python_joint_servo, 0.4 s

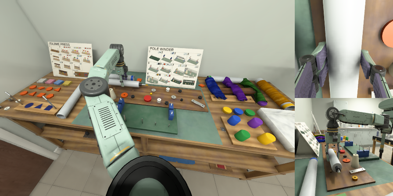R joints -41 100 93 46 81 95 -88, 876 212 63, 0 0 -100, -99 11 0, 49. Torso joints 618. Base. Head 2 45. Camera 238 3 530, 71 2 -71, 3 -100 0
arm.servo_j([-0.721, 1.741, 1.627, 0.805, 1.406, 1.651, -1.543])
arm.gripper.move(0.049)
torso.move(0.618)
base.move(0.000, 0.000, 0.000)
head.move(0.032, 0.785)

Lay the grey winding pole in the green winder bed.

arm.servo_j([-0.872, 1.833, 1.532, 1.134, 1.347, 1.714, -1.742])
arm.gripper.move(0.039)
torso.move(0.619)
